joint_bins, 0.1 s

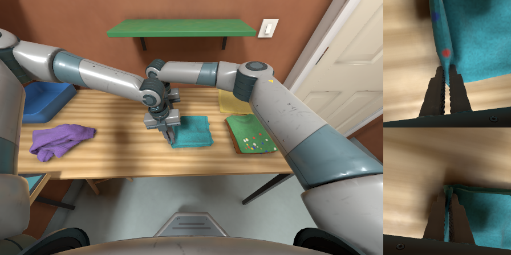R joints 91 -3 -94 73 90 -92 -109, 621 104 33, 1 -11 -99, 7 -99 11, 7. L joints 107 32 -114 125 93 -63 95, 476 94 34, 1 -11 -99, 7 -99 11, 8. Torso joints 596. Base. Head 0 49. Camera 135 2 518, 66 0 -75, 0 -100 0

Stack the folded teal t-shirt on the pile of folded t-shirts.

130 131 131 132 129 128 127 10 131 126 130 128 133 125 128 9 128 128 128 128 128 128
